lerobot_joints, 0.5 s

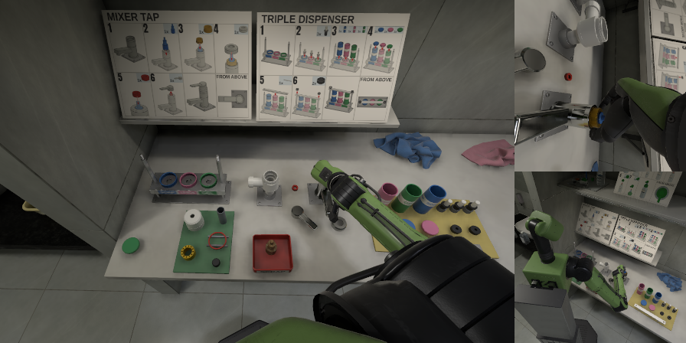R joints -14 40 100 -39 -9, 456 -452 118, 25 -65 -72, 93 36 0, 28, tips 15 17 124, 15 77 125, 6 44 74, -10 40 66. Torso joints 880. Base. Head -25 53. Camera 117 -31 787, 55 -25 -80, -42 -91 0
{"j1.pos": -14.3, "j2.pos": 39.8, "j3.pos": 100.4, "j4.pos": -38.9, "j5.pos": -9.0, "grip.pos": 29, "thumb_x.pos": 14.7, "thumb_y.pos": 17.4, "thumb_z.pos": 124.0, "index_x.pos": 15.3, "index_y.pos": 76.7, "index_z.pos": 125.1, "middle_x.pos": 6.4, "middle_y.pos": 43.8, "middle_z.pos": 73.9, "ring_x.pos": -10.4, "ring_y.pos": 39.9, "ring_z.pos": 65.7, "t1.pos": 879.8, "forward.pos": 0.0, "left.pos": 0.0, "turn_left.pos": 0.0, "pan.pos": -25.0, "tilt.pos": 53.0}

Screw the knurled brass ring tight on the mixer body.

{"j1.pos": -22.5, "j2.pos": 44.3, "j3.pos": 90.9, "j4.pos": -0.5, "j5.pos": -28.1, "grip.pos": 22, "thumb_x.pos": 15.7, "thumb_y.pos": 22.4, "thumb_z.pos": 124.0, "index_x.pos": 15.3, "index_y.pos": 72.7, "index_z.pos": 125.1, "middle_x.pos": 6.4, "middle_y.pos": 43.9, "middle_z.pos": 73.7, "ring_x.pos": -10.4, "ring_y.pos": 39.8, "ring_z.pos": 65.7, "t1.pos": 879.8, "forward.pos": 0.0, "left.pos": 0.0, "turn_left.pos": 0.0, "pan.pos": -24.9, "tilt.pos": 52.9}
